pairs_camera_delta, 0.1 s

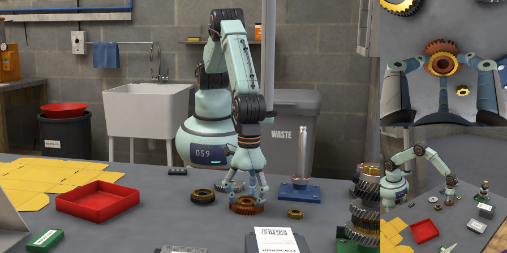R 159 197 1199, 1 98 22, 99 -4 13, 60, tips 0 -39 146, 33 18 146, -32 18 146. Base. Camera 487, -1 -98 -22

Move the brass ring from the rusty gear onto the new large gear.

position x=+0 y=+3 z=+1 rotation rx=+0.2 ry=-0.1 rz=+0.2 grip=-16 thumb thumb_x=+0 thumb_y=+10 thumb_z=-2 index index_x=-12 index_y=-7 index_z=-3 middle middle_x=+11 middle_y=-6 middle_z=-3 | base forward=+0 left=+0 turn_left=+0.0
